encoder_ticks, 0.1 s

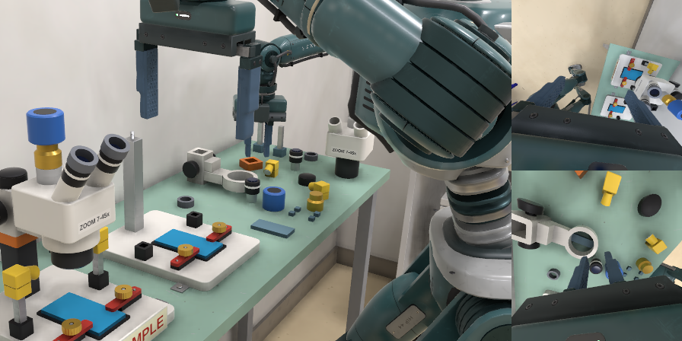R joints 77 78 -90 123 -99 81 120, 353 -333 82, 0 0 -100, -97 -26 0, 30. L joints 151 76 -118 113 -64 112 -71, 329 366 351, 1 -1 -100, 94 -35 1, 110. Torso joints 361. Base. Camera 175 1018 541, 12 -93 -35, -99 -15 4
2925,2939,1026,3444,921,2967,3415,30,3762,2910,703,3335,1316,3326,1235,110,361,0,0,2048

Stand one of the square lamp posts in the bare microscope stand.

2917,3020,1043,3402,944,2963,3375,30,3762,2910,703,3335,1315,3326,1235,110,361,0,0,2048
